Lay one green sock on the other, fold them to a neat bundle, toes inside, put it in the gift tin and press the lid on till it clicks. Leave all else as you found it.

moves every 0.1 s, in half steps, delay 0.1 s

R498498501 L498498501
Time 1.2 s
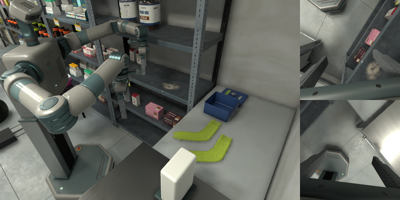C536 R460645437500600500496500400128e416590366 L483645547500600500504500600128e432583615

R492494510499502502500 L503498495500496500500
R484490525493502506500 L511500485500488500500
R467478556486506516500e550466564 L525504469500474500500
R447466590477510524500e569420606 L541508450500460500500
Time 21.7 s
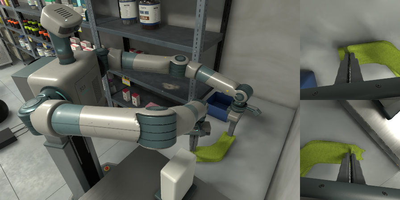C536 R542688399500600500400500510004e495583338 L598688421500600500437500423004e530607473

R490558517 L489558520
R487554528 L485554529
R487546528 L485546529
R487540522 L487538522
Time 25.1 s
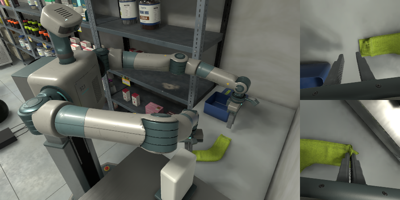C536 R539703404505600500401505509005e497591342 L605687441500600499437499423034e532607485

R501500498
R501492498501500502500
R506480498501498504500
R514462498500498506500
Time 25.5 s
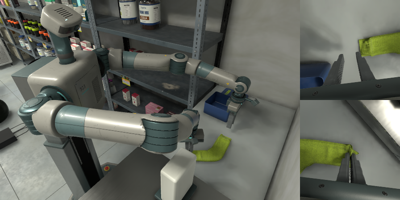C536 R540701404504600500400504509005e497591342 L605687441500600500437500423034e532607485

R525444500500496508500
R541434500500494506500
R560436499501490504500
R579450500501486502500e510502537
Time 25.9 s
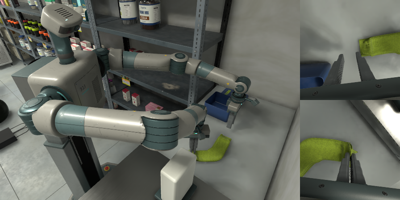C536 R546692404500600500400500506005e498588343 L605687441500600500437500423034e532606485

R591470499500486500500
R595496498500484500500
R591518499499486498500
R574538499499488498500
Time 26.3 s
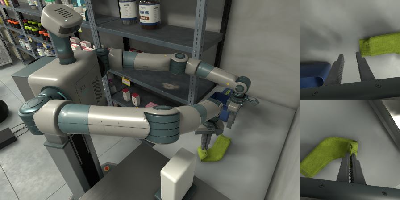C536 R562690404499600500400499497005e500593352 L605687441500600500437500423034e532607485

R555550498499490498500
R534548497
R520536497499496498512
R512516499
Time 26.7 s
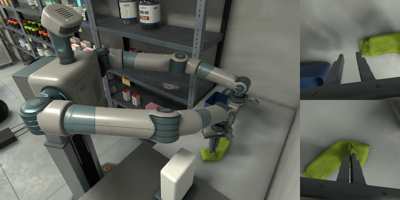C536 R570698404499600500400499493010e502602360 L605687442500600500437499423034e532606485

R508500500499500498514
R506476498
R500456500499500498503 L493498498
R473440501499502498500 L489504488
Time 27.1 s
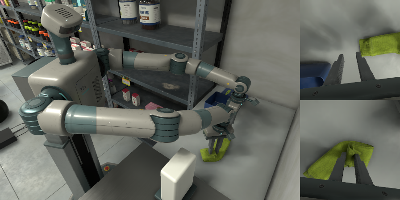C536 R571696404500600500400500493027e502601361 L605687441500600500437499423034e532606485

R441434503500504500506 L479510476497500503500
R402436503500508500500 L468522457495500503500
R372442502500510500505e477418419 L461532444493500506500
R352446503501512502500e471416421 L461544446493500506500
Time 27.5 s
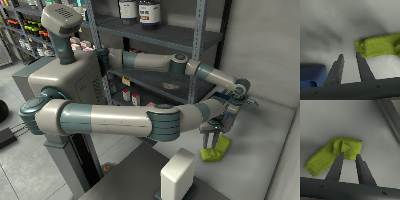C536 R556685405501600499400501497038e500589350 L601691435497600497437496423034e532609484

R344448505502512501505e469420429 L468550457
R340448506501512502500e466420439 L478544473
R340448506501512502507e466426449 L489534488496500501500
R342450506501510504500e467430459 L493520498
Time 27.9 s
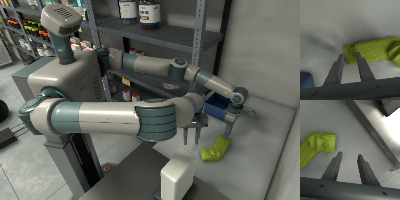C536 R534677406502600500400502503050e494574339 L598698430496600495437493423034e531614480

R351452506501510504500e471442466
R377460503501508504500e477458477
R408470503501508502500e484470486 L496498499
R445482502
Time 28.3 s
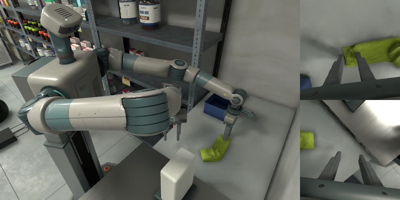C536 R513670406501600500400501508050e489564334 L598700430495600494437492423034e530614480

hold
hold
hold
hold
hold
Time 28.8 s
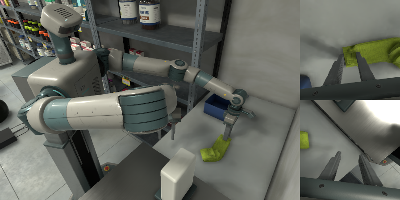C536 R510670406500600500400500509050e488563334 L598700430495600494437492423034e531614480

hold
L495496503
hold
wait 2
L494500502
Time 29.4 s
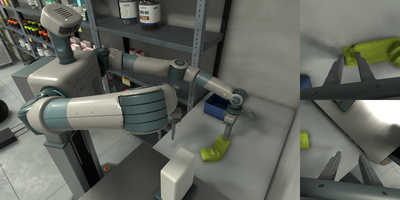C536 R510670407500600500400500509050e489563334 L598700430495600494437492423034e531614481

L494504502
L495512503
L495516503
L494516502
L492512502502500499490
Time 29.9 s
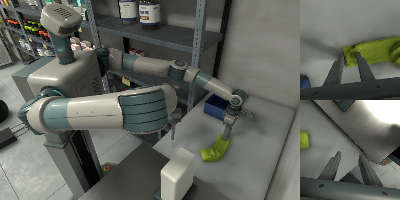C536 R510670407500600500400500509050e489563334 L597702431495600494437492423034e530616481

L491506498
L491504496502500499484
L490506494
L488506493500500500493
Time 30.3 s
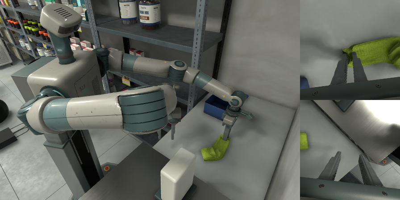C536 R509669406501600500400501509050e489563334 L597702430496600494437493423013e530616480

L487506491500500500493
L488508493
L488506493
hold
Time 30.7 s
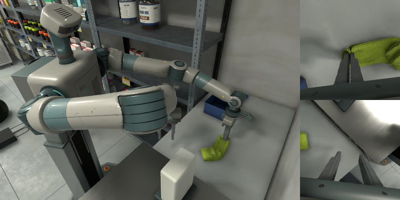C536 R509670407500600500400500509050e489563334 L596702429496600494437493423004e530616481

L491504496
L491498498
L491484496503500497500
L488468495505502497500
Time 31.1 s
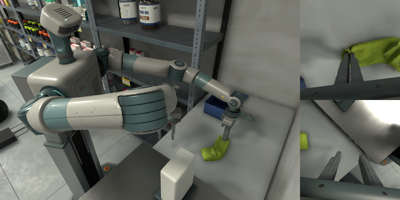C536 R510670407500600500400500509050e489563334 L595702428496600495437493423004e531615482

L481448490509506494500
R496498499 L473432484509510494500
L460424473507514494500
L449426464503518497500
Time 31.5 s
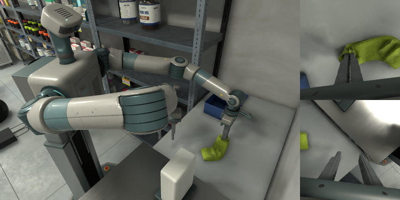C536 R509670406500600500400500509050e488563334 L591692425500600499433499426004e532608485

L437436454502524499500
L428450446500528500500e501464498
L420468438500530500500
L416486437500532500500
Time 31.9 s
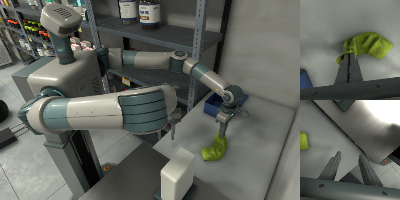C536 R509670406500600500400500509050e488563334 L582684418501600500425500434004e532601487

L416508437501532502500
L421528442501530502500
L433548449499526502500
L446558460498520501500
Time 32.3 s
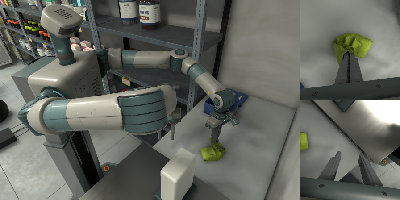C536 R509670406500600500400500509050e488563334 L569686408500600500414501449004e532603483

L459558471498514501500
L473550482500510500500
L483534490
L486520493500502500521
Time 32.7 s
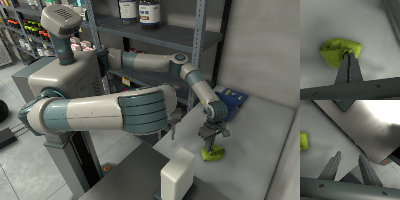C536 R510670406500600500400500509050e488563334 L563695403500600500410500456004e531608480

L486504493
L482492492
L480472493
L485454498
